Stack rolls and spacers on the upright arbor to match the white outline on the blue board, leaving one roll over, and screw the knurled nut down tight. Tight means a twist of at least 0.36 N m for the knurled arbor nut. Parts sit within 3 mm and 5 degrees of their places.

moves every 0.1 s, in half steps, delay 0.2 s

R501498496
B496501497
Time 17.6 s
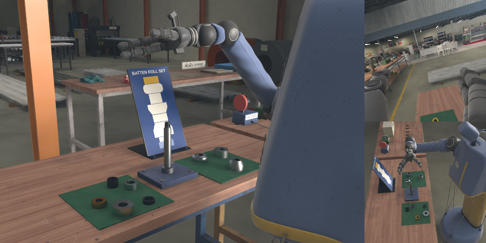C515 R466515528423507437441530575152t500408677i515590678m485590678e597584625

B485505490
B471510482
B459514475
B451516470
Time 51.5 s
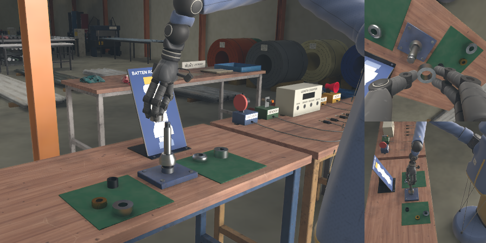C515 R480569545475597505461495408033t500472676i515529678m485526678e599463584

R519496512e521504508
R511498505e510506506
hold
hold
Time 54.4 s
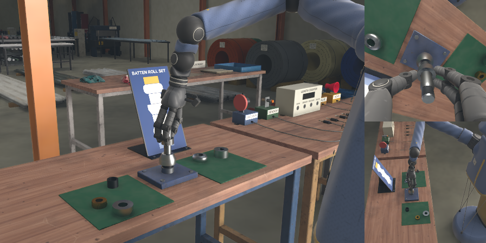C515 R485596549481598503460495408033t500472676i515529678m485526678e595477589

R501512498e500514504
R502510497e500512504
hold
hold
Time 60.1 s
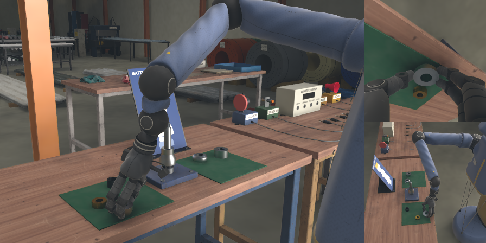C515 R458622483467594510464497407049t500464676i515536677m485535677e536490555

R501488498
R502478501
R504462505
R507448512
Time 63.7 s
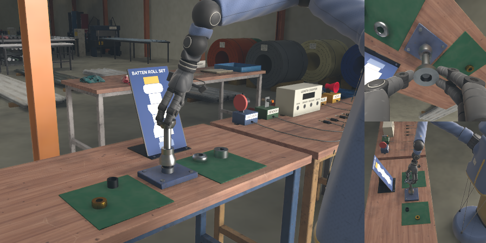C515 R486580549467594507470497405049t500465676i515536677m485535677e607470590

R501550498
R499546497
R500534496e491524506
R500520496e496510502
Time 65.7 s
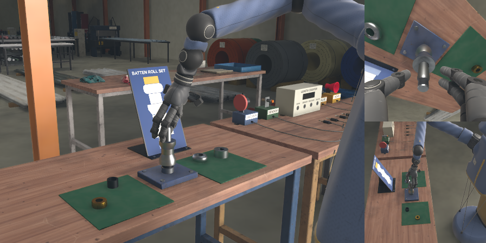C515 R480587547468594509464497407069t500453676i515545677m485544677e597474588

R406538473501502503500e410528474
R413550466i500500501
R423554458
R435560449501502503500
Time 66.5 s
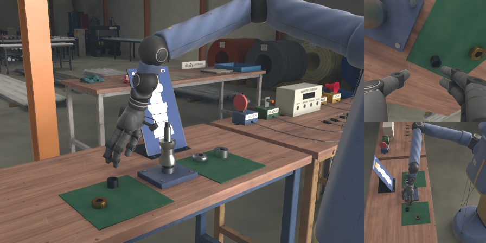C515 R446608531467594510462496408070t500453676i515545678m485545678e560486575

R487516480
R495508490
hold
hold
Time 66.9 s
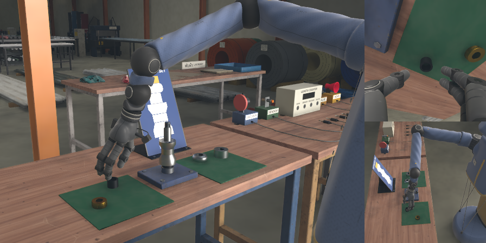C515 R443613527466594510462496408070t500453676i515545678m485545678e555490572

R501500498t500504501i500496500m500496500
R500506496t500512501i500489500m500489500
R500508496t500504500i500497499m500497499
R499508497t500502500i500497500m500497500
R501510498t500502500i500499500m500499500
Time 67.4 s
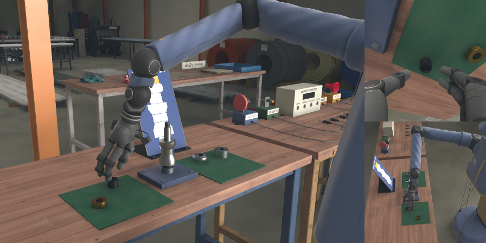C515 R443615527466594510462496408058t500459677i515540678m485540678e555491572

R502514497t500508498i500494499m500494499
R500520496t500503500i500497500m500497500
R499524497t500503500i500497500m500497500
R499520497t500507499i500494499m500494499
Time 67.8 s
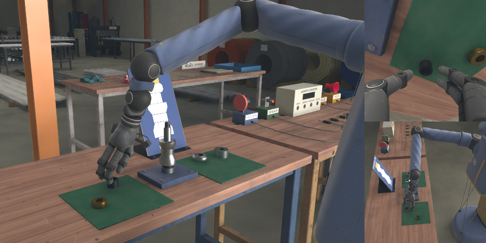C515 R443618527466594510462496408051t500464676i515537678m485537678e554493573

R499512497t500502500i500498500m500498500
R502506497t500507499i500494499m500494499
R502500497t500496501i500501501m500502501
hold
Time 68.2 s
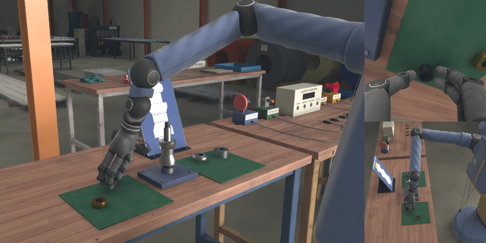C515 R443622527466594510462496408043t500468676i515533677m485533677e554496573

Rm500503501
Rt500504500i500496500m500496500
Rt500512500i500488500m500488500
R499498497500496500500i500488500m500488500e500498500
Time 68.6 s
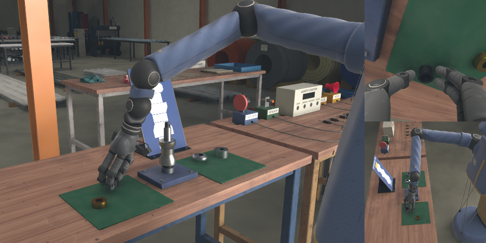C515 R443622527466594510462496408046t500465677i515533678m485534678e554496573

R499498497500494500500t500501500i500499500m500499500
R501498498502496501500t500502499i500498499m500499499
R501498498502496501500t500508497i500495498m500495498
R501496498500494500500t500513496i500490497m500490497
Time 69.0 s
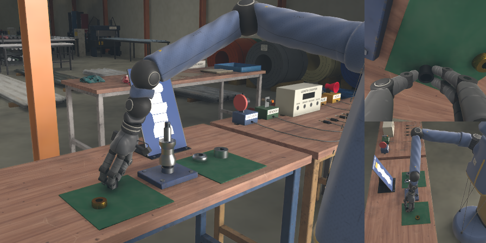C515 R443622526466594509465496407030t500473677i515525678m485526678e554495573

Rt500509497i500492498m500492498
R501496498500496500500
hold
Rt500509497
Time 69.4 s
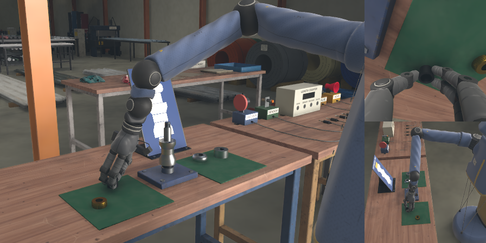C515 R443622527465593508468496405026t500475676i515523678m485524678e555495573

R501490498m500492498
R501480498i500492498
R504464500
R509450501t500510497
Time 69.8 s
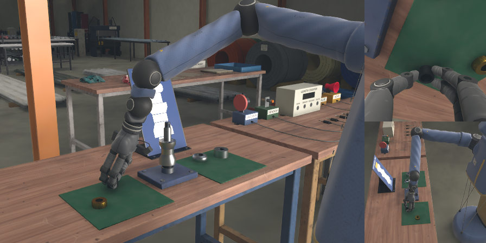C515 R443621527465593508469496405026t500475676i515523678m485524678e555494574

R518436505t500511496i500491497m500491497e526462507
R529426511500502500500t500512496i500490497m500490497e537456512
R539416517e549454517
R548412521500504500500e560454521
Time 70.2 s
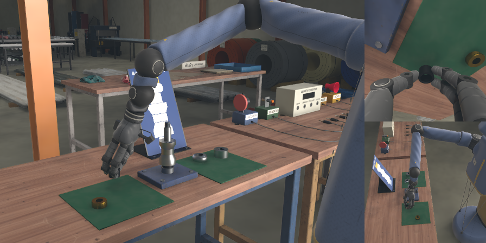C515 R446610528465593508468496405026t500475676i515523678m485524678e562486576

R553416524501504498500e564452519
R557418527499504497500e568456520
R561420527499504497500e573460520
R563420528e575462519
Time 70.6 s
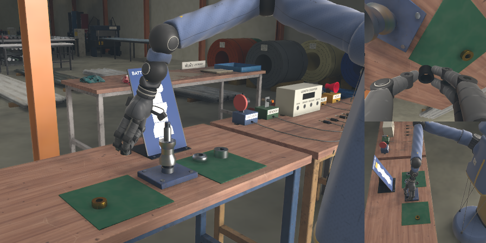C515 R457592534465593509466496406026t500475676i515523678m485524678e576474580

R564426529501504498500e578466519
R564432529e578472519
R563448531501504498500e574482518
R558464528e566494519
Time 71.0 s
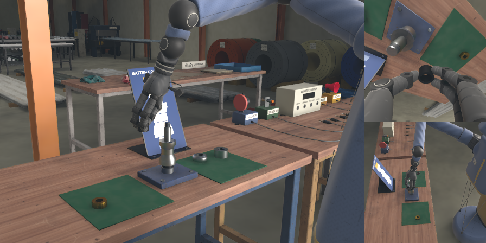C515 R471575541465593510463496407026t500475676i515523678m485524678e594466584

R548480521e556500517
R539488517e544504513
R529494511e533506511
R520498506e523506508
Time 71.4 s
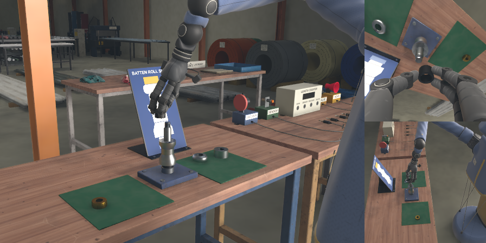C515 R483569547465593510462496408026t500475676i515523678m485524678e607465587

R511498502
hold
hold
R499506497499500497500
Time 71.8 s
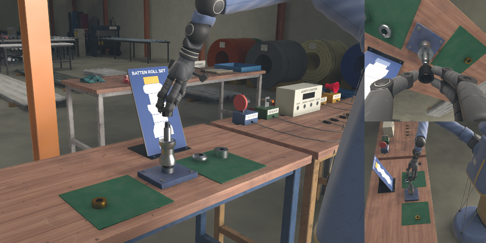C515 R487568549466593510462496408026t500475676i515523678m485524678e610465588

R499516497498500496500
R499522497
R501524498498500499500
R502524497
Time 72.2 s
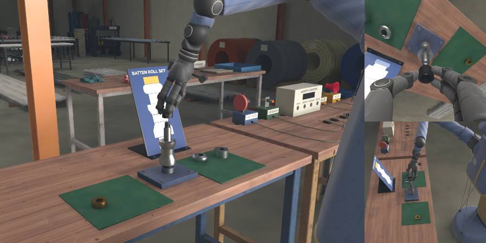C515 R486571549467594509462496408026t500475676i515523678m485524678e608467588

R500526496
R500528496e492516505
R499530497
R499534497
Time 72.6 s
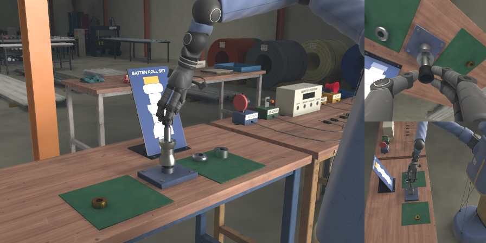C515 R487578549468594509462495408026t500475676i515523678m485524678e607470589

R502540497
R502532497
R499522497
R500516496
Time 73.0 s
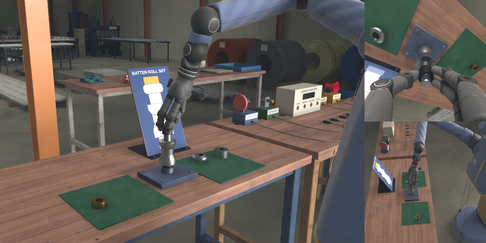C515 R487586549468594509462495408026t500475676i515523678m485524678e605475591

R500512496
hold
Re500500500
hold
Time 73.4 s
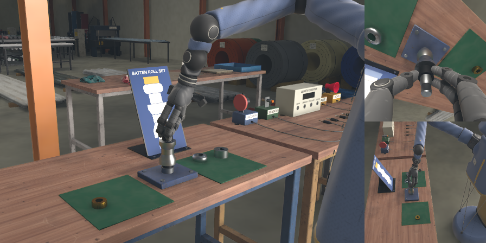C515 R486590549468594509462495408026t500475676i515523678m485524678e604477591

hold
R499498497500504500500t500510497i500493498m500493498
R500498496500508500500t500503499i500498499m500498499
R500498496500510500500t500499500i500501500m500501500
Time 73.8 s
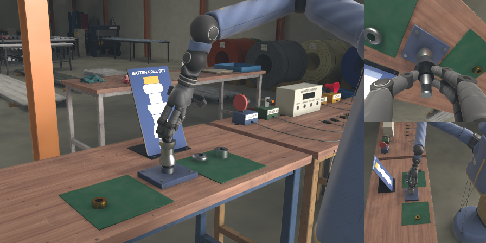C515 R486590549468594509462495408026t500475676i515523678m485524678e603476591

R500496496500508500500t500498500i500502500m500502500
R502488497t500497500i500503500m500503500
R501478498t500496500i500504500m500504500
R503460499t500488500i500513500m500512500
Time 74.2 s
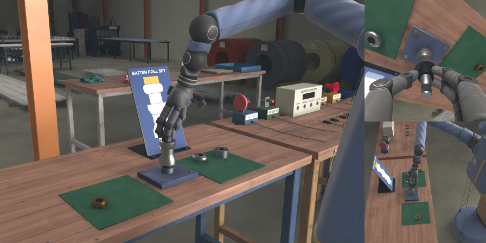C515 R487590548468594510456495410030t500473676i515524678m485525678e603475591

R506446502501502498500t500482500i500520500m500519500e518474495
R518432509e532466494
R532430520499504497500m500510500e550472499
R554454539496504495500e569492511
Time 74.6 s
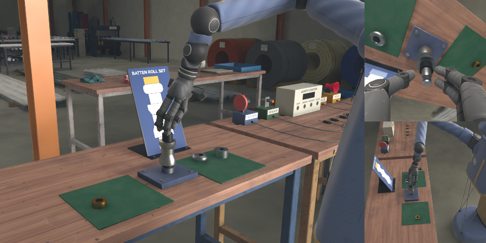C515 R488581549469594511455496411057t500459676i515539678m485539678e607469589

R567490555497504493500e580512520
R564524564497504493500e569532522
R550554563497504493500e549548524
R537570557499504494500e534548521
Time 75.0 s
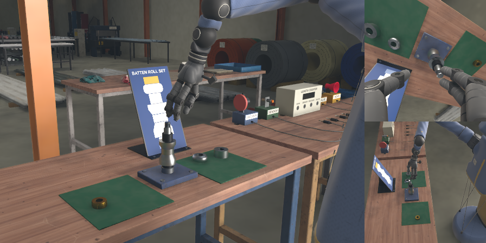C515 R500574560472595510453495412069t500454676i515545678m485545678e623470592

R531576553499506494500e526546519
R528578549499506494500e519550519
R528580549499504494500e515550517
R525580547499504494500e512546515
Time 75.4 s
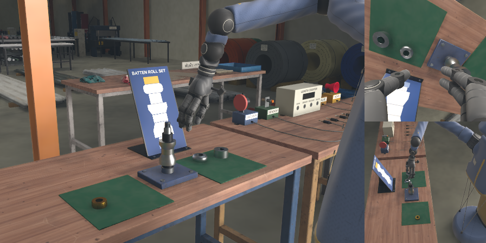C515 R508590573476597508449495414069t500454676i515545678m485545678e628480596

R521572542499504497500e507544512
R516558534499504497500e510536511
R514546526e505530508
R510532518
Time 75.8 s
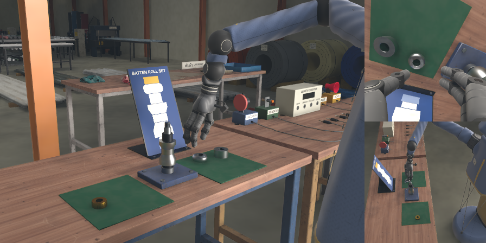C515 R513608583480598507447496416069t500454676i515545678m485545678e630489599

R506518509
R503506502
hold
hold
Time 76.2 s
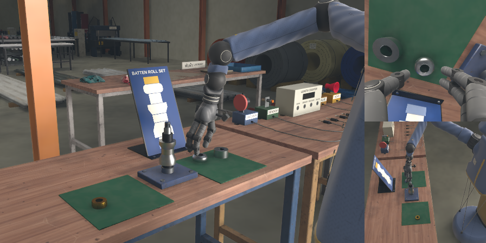C515 R515615587481598507446496416069t500454676i515545678m485545678e631492600

hold
R499506497
R499516497
R499526497
R501530498
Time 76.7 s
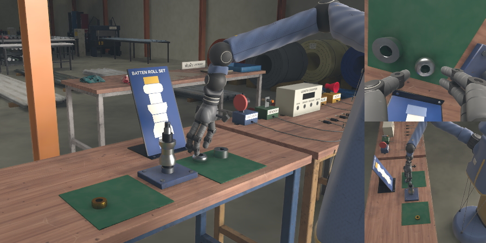C515 R515616587481598508446496416069t500454676i515545678m485545678e631493600

R502526497
R502516497
R499506497
hold
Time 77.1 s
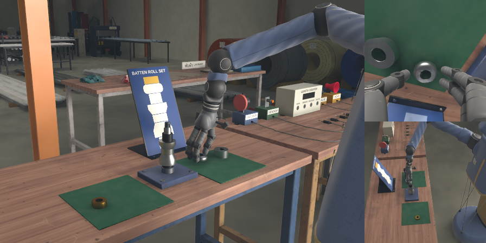C515 R515623587481598507446496416069t500454676i515545678m485545678e630497601

hold
hold
Rt500508500i500492500m500492500
R501496498500496500500t500512500i500488500m500488500
R501496498500494500500t500512500i500488500m500488500
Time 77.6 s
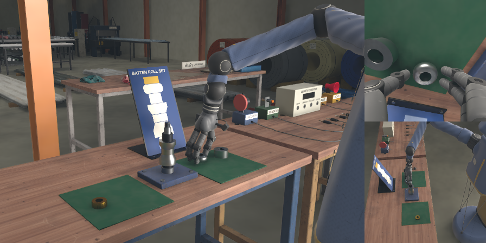C515 R515623587481598508446496416067t500455676i515545678m485544678e629497601

R501498498500496500500t500502500i500499500m500499500e503514502
R500498496500496500500t500506499i500496499m500497499e505520503
R500498496500496500500t500513497i500490498m500492498e507524504
R501498498500494500500t500519495i500486497m500487497e505518503
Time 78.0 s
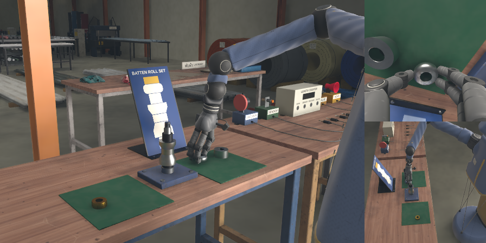C515 R515623587481598507449496414052t500462676i515537678m485536678e631498601

Rt500517495
Rt500519495i500483497m500486497
R500494496i500483496
R500488496m500486497
